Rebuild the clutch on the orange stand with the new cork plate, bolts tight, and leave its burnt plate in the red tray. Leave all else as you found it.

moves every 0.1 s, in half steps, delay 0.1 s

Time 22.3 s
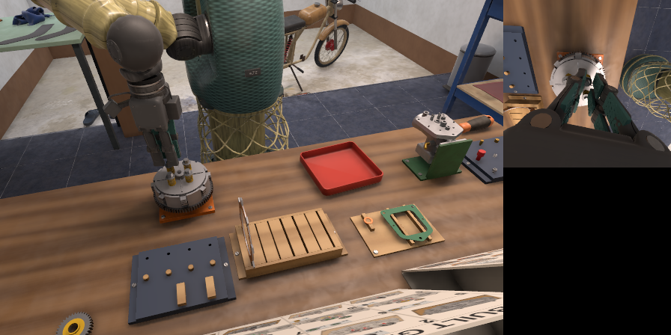C541 R452602382500600500512500599015e365520461

R501498499500612500500
R500498500500612500500e538452518
R501498501500610500500
R501498501500610500500e548450520
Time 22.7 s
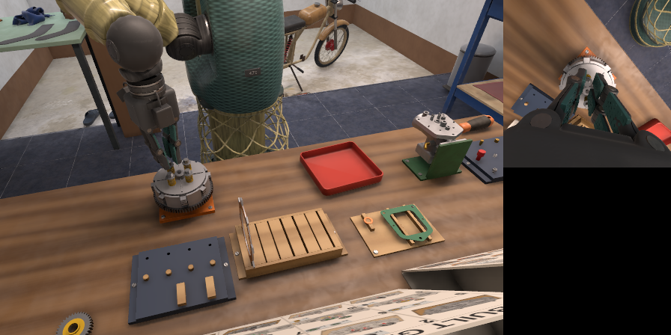C541 R452602382500600500582500557015e372510465

R501498501501610501500
R500498500501612501500e561448521
R500498500500612500500
R501498501500612500500e569450524
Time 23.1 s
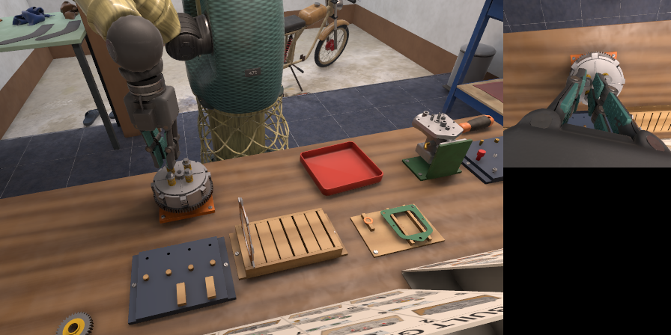C541 R452602381500600500597500477015e384499470

R501498501500610500500
R501498499499612501500e583456524
R500498500500612503500
R501500501500608500500e590466520
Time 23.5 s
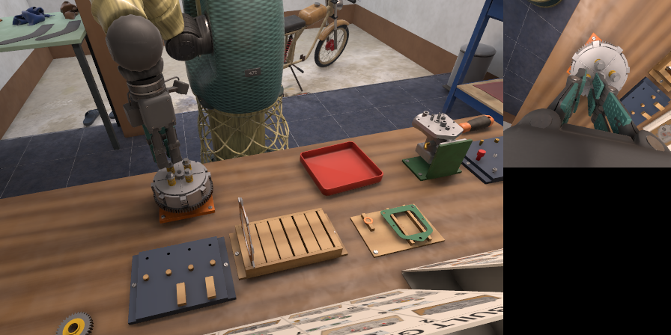C541 R452602382500600500547500412015e401489475

R500508500500600500500
R500514500500582500500e572484507
R500512500500550500500e541492502
R500504500500518500485
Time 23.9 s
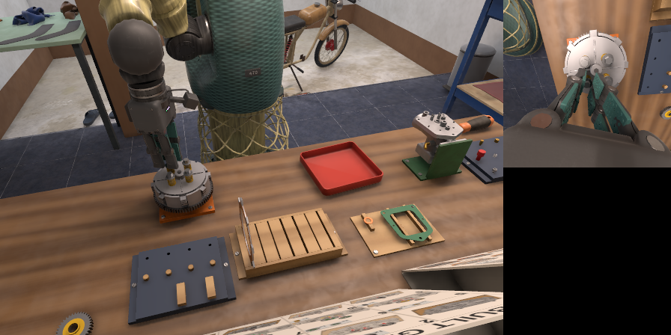C541 R452604381500600500481500402015e419483478

hold
hold
hold
hold
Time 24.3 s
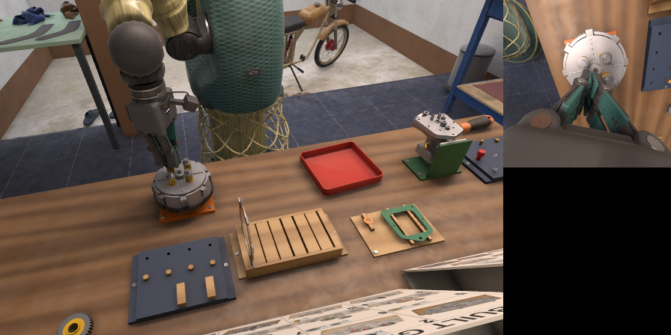C541 R452605382500600500478500403001e421482478

hold
R500500500500484500500
R500500500500464500500
R500500500500446500500e449514491
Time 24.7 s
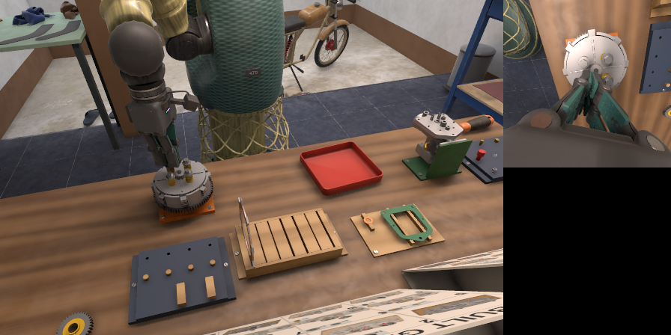C541 R452605382500600500486500401001e420483478

R500500500500428500500
R500500500500408500500e418528483
R501500501499392499500
R501500501500386497500e404546477
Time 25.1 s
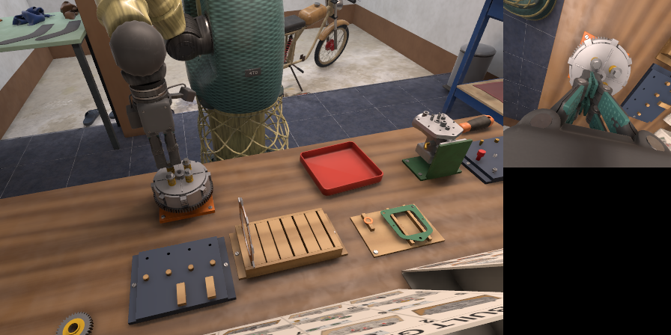C541 R452605381499600500545500411001e407487475

R501500501501384499500
R500500500501384499500e414556473
R500500500501386499500
R501500501501386499500e427558474
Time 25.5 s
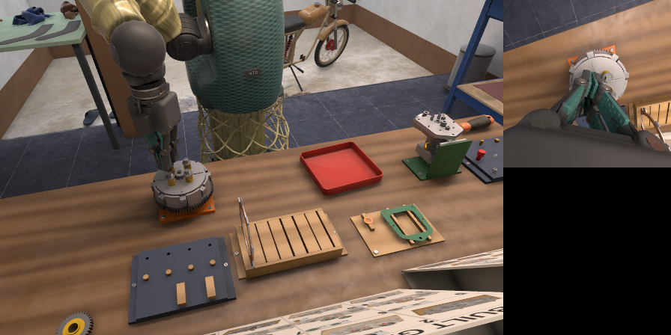C541 R452604381499600500597501477000e388497471

R501500501501386499500
R501500501501386499500e442558476
R501500501500386497500
R501500501500386497500
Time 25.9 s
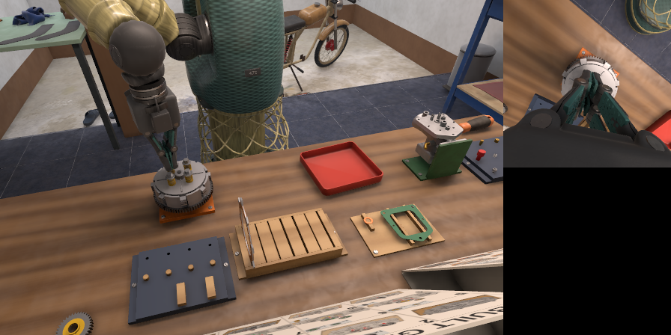C541 R452604382499600500580501559000e374509465

R501500501500388500500e462550482
R501500501500390500500
R500500500501390499500
R501500501501392499500e473544484
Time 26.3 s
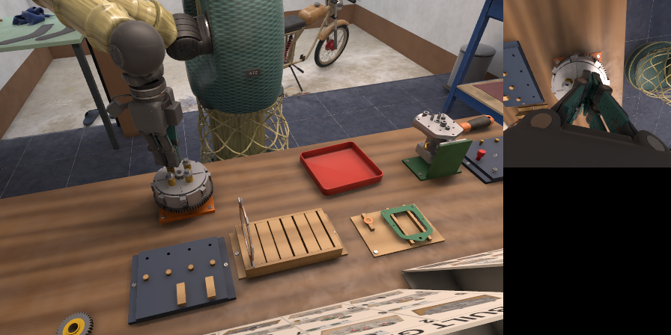C541 R452604382500600500510500600000e366519461

R501500501500394500500
R501500501499394499500
R501500501499394499500e479536487
R501500501500396500500
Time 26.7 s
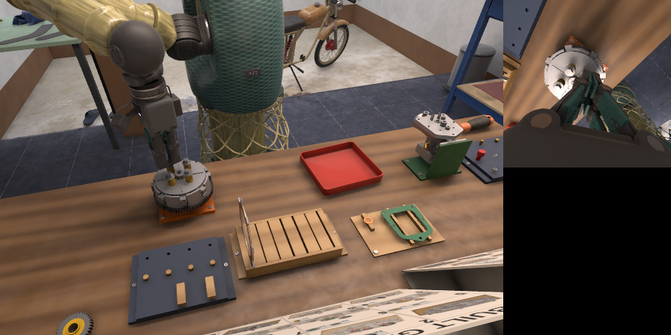C541 R452604382499600500435500576000e361527459

R500500500501396499500
R501500501501398499500e486534489
R501500501500410500500
R501500501500422500500
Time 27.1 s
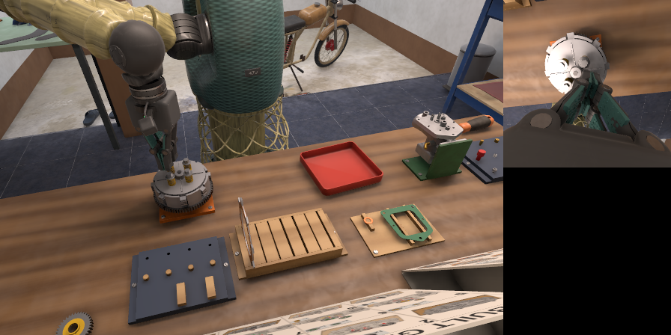C541 R452604382499600500400499509000e358534456

R501500501500442500500
R500500500501460499500
R500500500501480499500
R501500501500494500510
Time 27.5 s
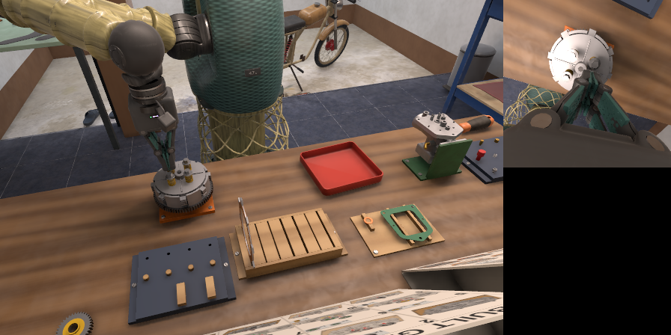C541 R452604381500600500405500470000e357537455

R501500501500500500509
hold
hold
R500496500500510500500e500502500
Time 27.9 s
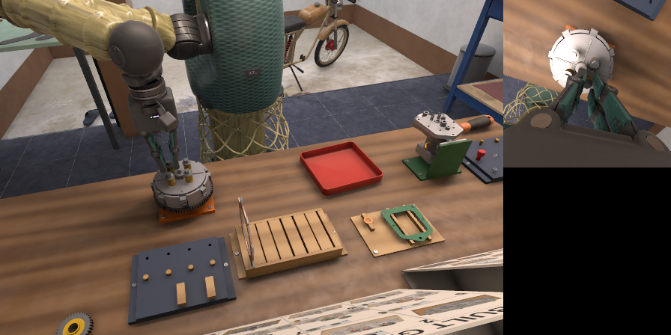C541 R452604382500600500405500469015e357537455

R501490501500540500500e503492503
R501486501500570500500e507480507
R501488501500592503500e511474509
R501496501501602501500
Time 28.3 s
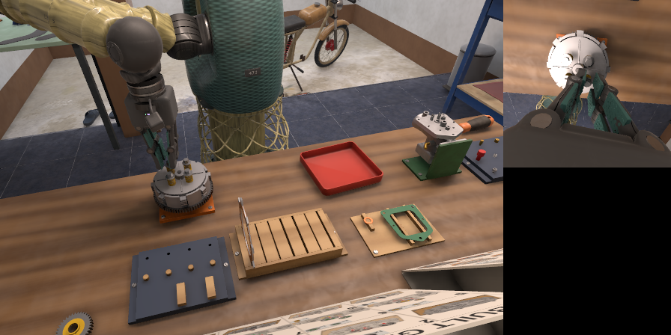C541 R452603382500600500400500507015e357536456

R503500500500604500500
R500498500499606501500e514468511
R501498501499606501500
R501498501500606500500
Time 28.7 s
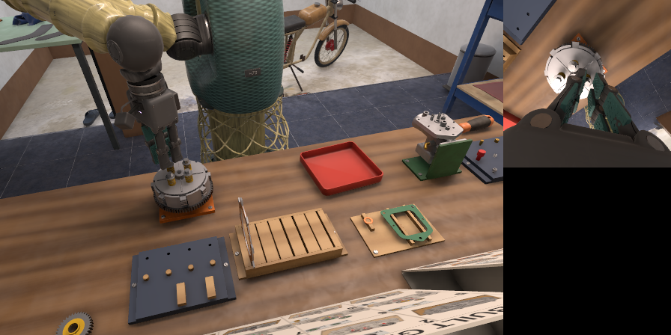C541 R452602382500600500435500576015e360529458

R501498501500608500500e518464513
R501498501500606500500
R500500500500606500500e525462514
R500500500501610501500
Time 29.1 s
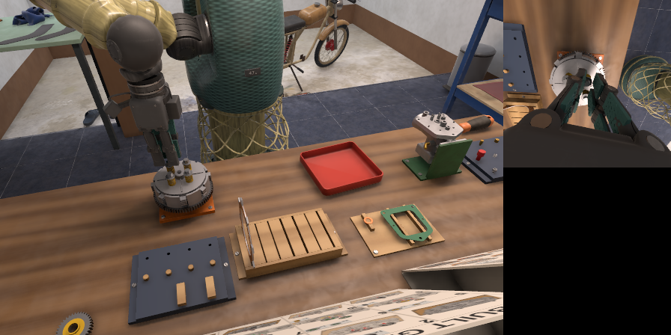C541 R452603382500600500509500600015e364521461

R501498501500612500500e534456517
R503496500500612500500
R501498501500612500500e541452518
R500498500501610501500
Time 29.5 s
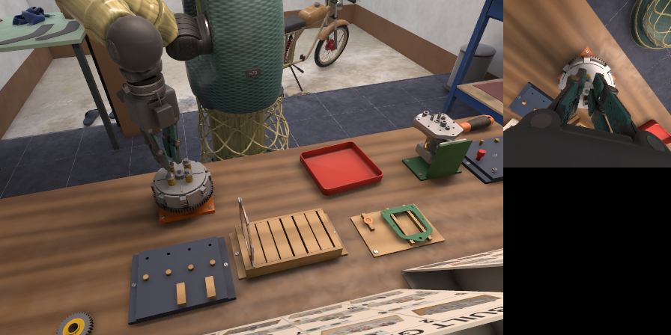C541 R452602381500600500581500559015e372511465

R500500500501610501500e551450520
R501498501499612501500
R501498501499612501500e564448524
R501496501500610500500
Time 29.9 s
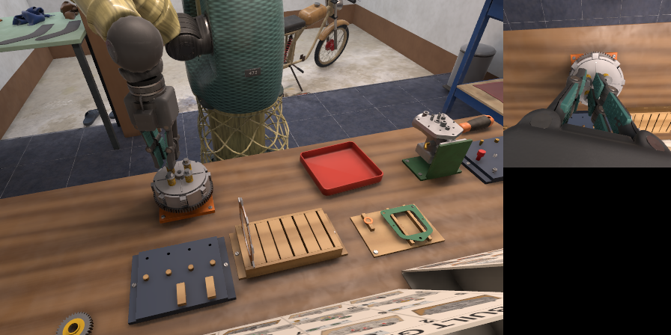C541 R452603382500600500598500479015e383500470

R500500500500610500500e573454523
R500500500500612500500
R501498501500612500500e588456523
R501498501501610501500
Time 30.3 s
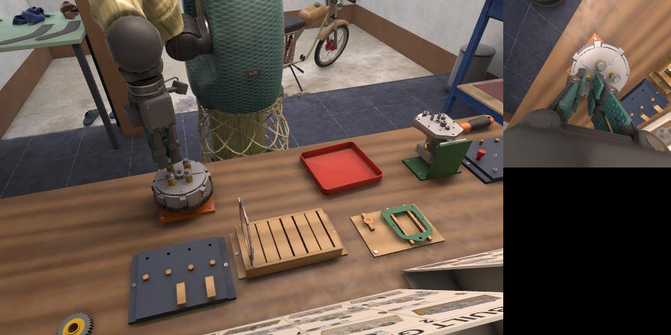C541 R452603382500600500549500413015e399489475

R500506500500600500500e583472513
R501516499500586500500
R500514500500552500500
R500504500499520501485
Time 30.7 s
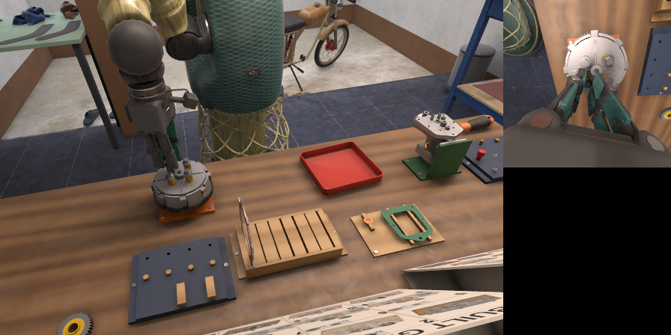C541 R452605382500600500482500402015e417483478

hold
hold
hold
hold
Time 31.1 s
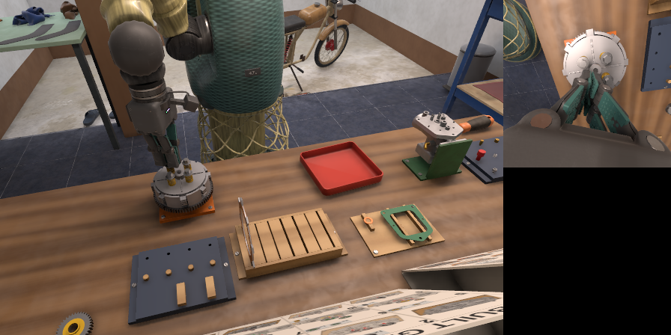C541 R452605382500600499478499402001e420482478

hold
R500500500500484500500e479506496
R500500500500464500500
R500500500501444499500
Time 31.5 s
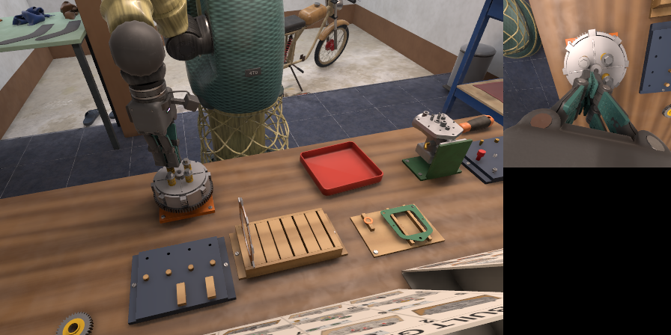C541 R452605382499600499487499401001e419483478

R500500500501428499500e434522484
R501500501500408500500e417530481
R501500501499394499500
R500500500500388497500e405548476
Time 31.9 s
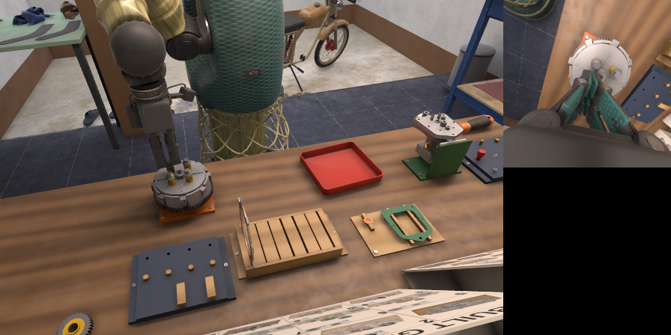C541 R452605382499600500546500411001e406487475

R500500500501386499500
R500500500501384499500e415556474
R501500501501384499500
R501500501500384497500e429558474
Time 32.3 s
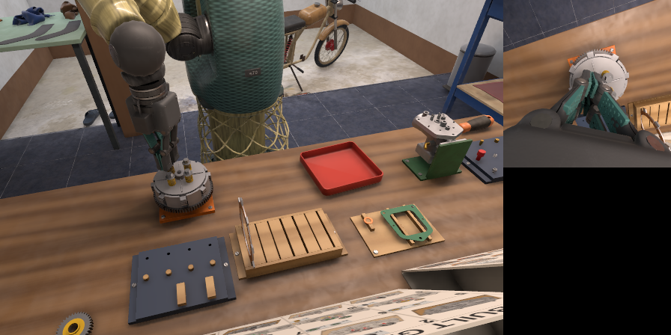C541 R452605381499600500597501478000e387497470

R501500501500386497500e434560476
R501500501501388499500
R501500501500390500500e453552479
R501500501500390500500
